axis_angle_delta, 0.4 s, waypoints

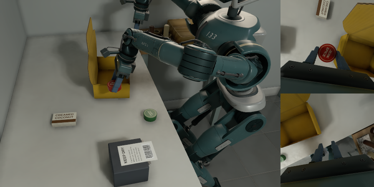R 388 -213 185, 17 -3 -99, -15 -99 1, 28. L 501 121 128, 35 1 -93, 2 -100 0, 55. Base. Camera 508 917 718, -11 -77 -62, -99 11 3

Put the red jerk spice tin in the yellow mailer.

right position: 0.0 0.0 0.0
left position: 0.6 -14.3 -1.0; rotation: -0.04 -0.32 -0.95 4.3; gripper: 5.0
base: 0.0 0.0 0.0
